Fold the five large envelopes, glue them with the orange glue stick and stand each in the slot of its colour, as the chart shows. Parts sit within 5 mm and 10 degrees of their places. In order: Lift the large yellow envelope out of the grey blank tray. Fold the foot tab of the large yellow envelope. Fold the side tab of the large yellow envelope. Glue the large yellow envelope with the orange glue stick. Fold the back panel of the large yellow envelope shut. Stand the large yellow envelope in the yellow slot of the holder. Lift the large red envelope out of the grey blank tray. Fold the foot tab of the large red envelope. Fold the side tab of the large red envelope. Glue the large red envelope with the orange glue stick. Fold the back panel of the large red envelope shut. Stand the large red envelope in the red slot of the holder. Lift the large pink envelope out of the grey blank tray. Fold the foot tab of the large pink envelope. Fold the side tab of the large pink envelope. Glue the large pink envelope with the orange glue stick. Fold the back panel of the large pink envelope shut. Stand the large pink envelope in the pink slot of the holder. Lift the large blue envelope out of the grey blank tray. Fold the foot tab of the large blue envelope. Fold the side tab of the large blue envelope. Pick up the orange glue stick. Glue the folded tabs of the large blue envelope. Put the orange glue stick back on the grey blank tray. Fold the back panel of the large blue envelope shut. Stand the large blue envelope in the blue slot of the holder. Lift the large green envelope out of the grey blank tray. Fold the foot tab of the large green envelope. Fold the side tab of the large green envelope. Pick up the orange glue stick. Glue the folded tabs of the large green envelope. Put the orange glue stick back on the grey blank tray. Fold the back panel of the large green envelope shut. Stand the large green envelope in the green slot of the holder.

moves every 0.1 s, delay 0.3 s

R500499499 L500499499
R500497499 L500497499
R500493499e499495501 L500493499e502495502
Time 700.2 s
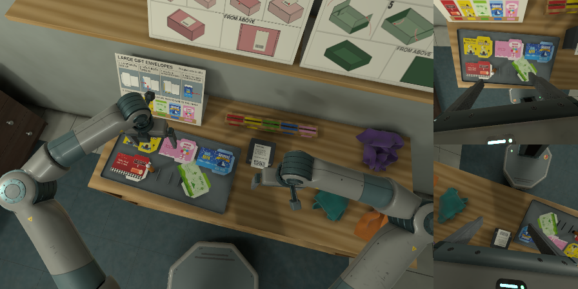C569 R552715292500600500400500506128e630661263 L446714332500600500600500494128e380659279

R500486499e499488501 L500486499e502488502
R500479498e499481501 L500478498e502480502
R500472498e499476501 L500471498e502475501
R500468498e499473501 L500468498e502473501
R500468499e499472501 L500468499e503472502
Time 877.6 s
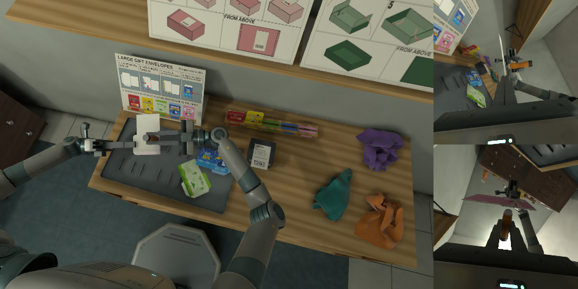C569 R436712335400497495504532405022e547721267 L421729338599489500490406468000e305703276

R501513496
R500513502
R494509502
R486506500500501499500
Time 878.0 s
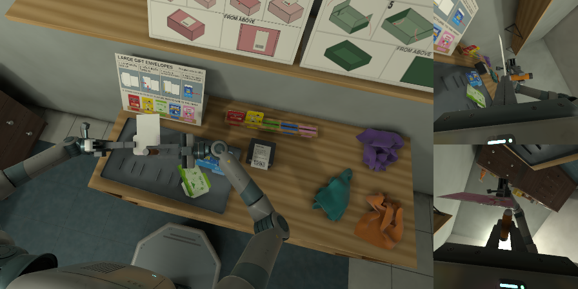C569 R437716325400497495503532405022e551726257 L422729337599489500490406468000e305704276

R479504498
R476502498501501498500
R475502499
R475502499
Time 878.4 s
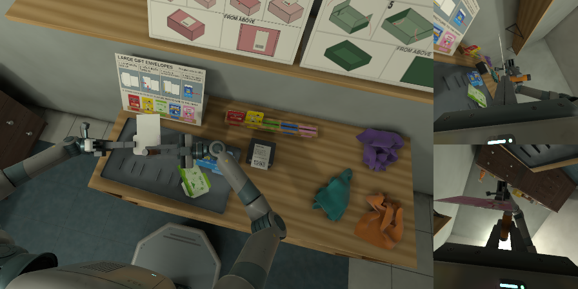C569 R434719326400497495504532405022e549727258 L421730338600490501491406467000e305703276

R475503499500500498500
R475502499
R475502499500501498500
R476502499
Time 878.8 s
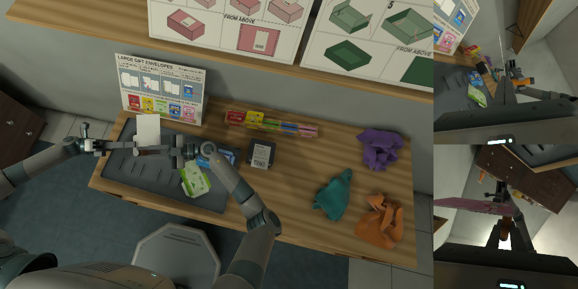C569 R426720325400498495504532405022e545727260 L421730338600491501491406467000e305703276

R483502499
hold
hold
hold
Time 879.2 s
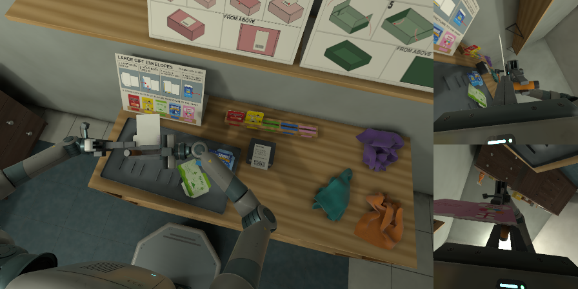C569 R418720325400500496504532405022e541727263 L421730338600491500491406467000e305703276

R500501499
hold
R503496498
R509486495
R526479495500500501500e518495495
R547478498500499502500
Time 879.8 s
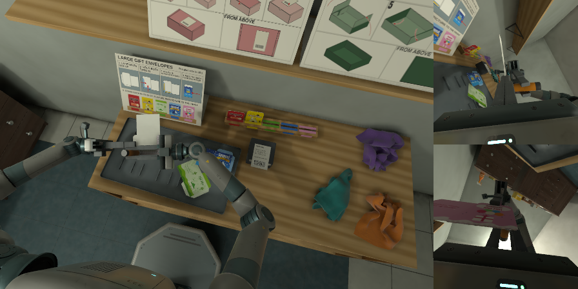C569 R416721325400500496504532405022e539728263 L421730338600490500491406467000e305703276

R563483499501499503500
R570487498503499503500
R560494486512501502500
R541504468526503501500
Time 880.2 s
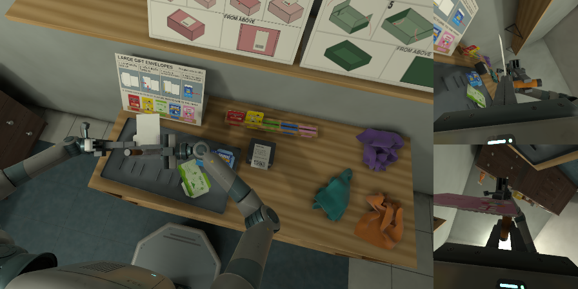C569 R423716325400500496503532405022e545726262 L421729338599489500490406467000e305704276

R522514453539504499500
R509522447548505497500
R503526450553505496500e502524443
R498529456555504494500e495523447
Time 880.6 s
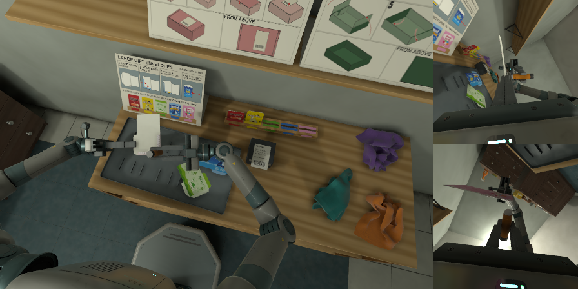C569 R443714321400498497502543410022e557725252 L422729338599489500490406468000e305704276

R495531465555502493500
R492532474555501492500
R490534484555499492500
R487535492555497491500
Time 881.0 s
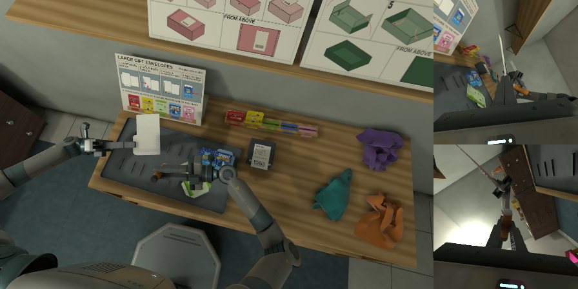C569 R444722305400503503500585447022e559732233 L421729337599489500490406468000e305704276

R484537501555496490500
R482538510555495490500
R480539517555493489500
R478540525555492489500
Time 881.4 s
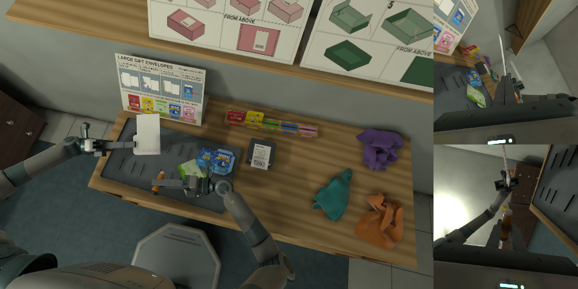C569 R441733299401508506509599506022e554738224 L422729337599489500490406468000e305704276

R476541533554490489500
R474542539554489489500
R473542544552488490500
R473541547548488490500
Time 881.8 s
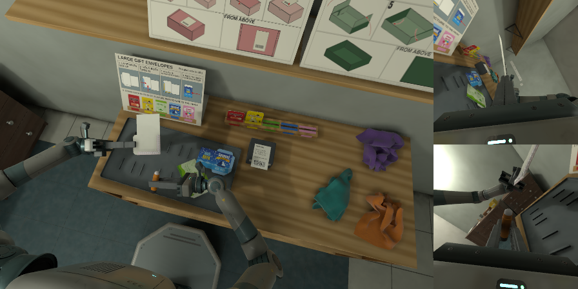C569 R435746304401515507516575564022e545742226 L422729338599489500490406468000e305704276

R477540541539489492500
R484539528527493494500
R492535515516496496500
R497527506
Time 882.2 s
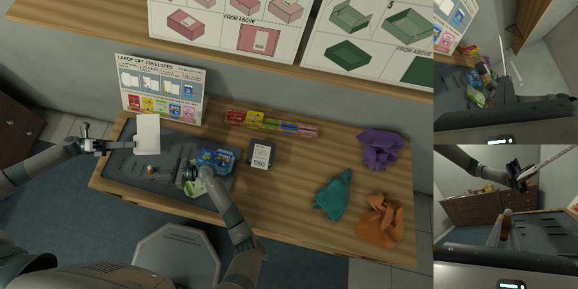C569 R426760318403522505511526596022e532744239 L421729338599489500490406468000e305704276

R500517502
R501509500
R501504499501500500533
hold
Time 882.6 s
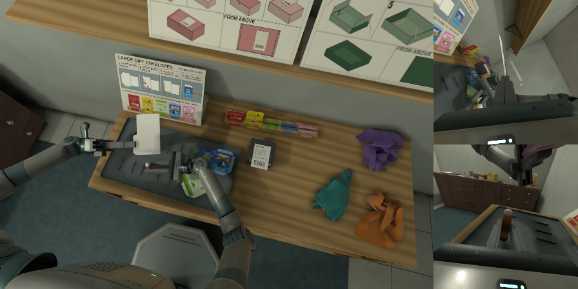C569 R421772326404526504505501600022e523743246 L421729338599489500490406468000e305704276

hold
hold
hold
hold
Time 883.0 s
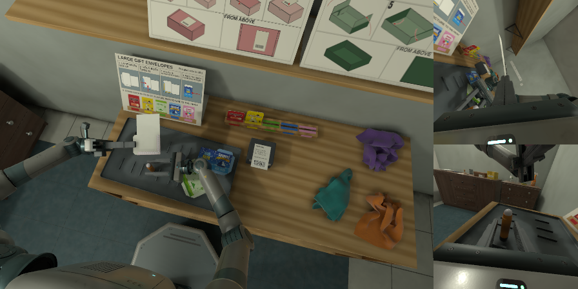C569 R422775326404526505505500600055e522743246 L421729338599489500490406468000e305704276

R515490498
R530481498
R542473499498501500500
R544469501495501501500e530492497
R538466512484503503500e523489509
R531462524473505505500
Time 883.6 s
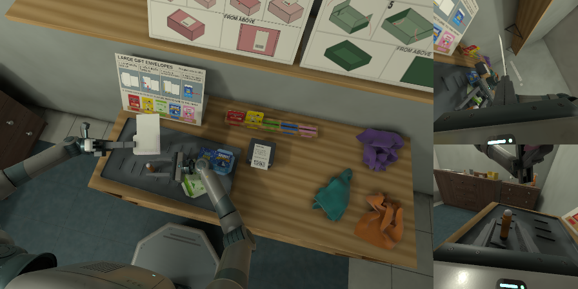C569 R425772326404526505505500600055e526743245 L421729338599489500490406468000e305704276

R525459534464506507500
R524458539460507507500
R523458540458507507500
R523458541458507506500
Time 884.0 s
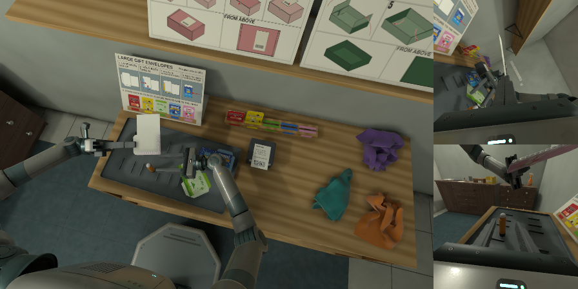C569 R438762329403525504508515599055e535739247 L422729337599489500490406468000e305704276

R523458541457506506500
R522458542457505506500
R519460541459505506500
R511464538462504505500
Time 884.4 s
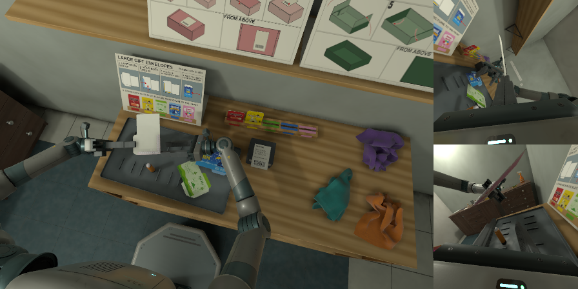C569 R445749342402519502512558581055e537731260 L421729338599489500490406468000e305704276

R489476526473503504500
R466488513
R447498503494501501500
R442498499
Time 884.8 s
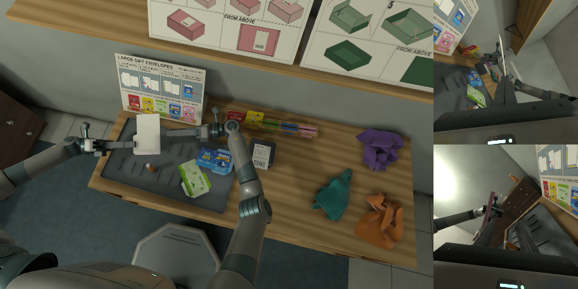C569 R452736356401513499511589544055e536721273 L421729338599489500490406468000e305704276

R454483492
R472465485e500504496
R489460474e515507487
R497467464
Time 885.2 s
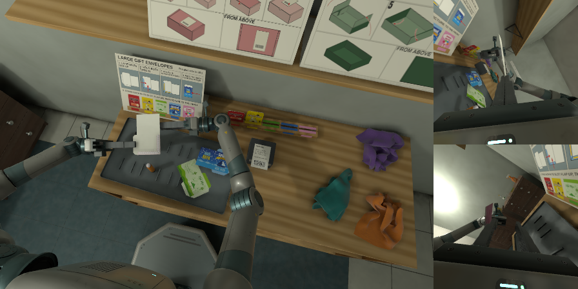C569 R438734360401511499510594532055e528720278 L421729338599489500490406468000e305704276

R503486454
R508502450
R521512458
R533514471
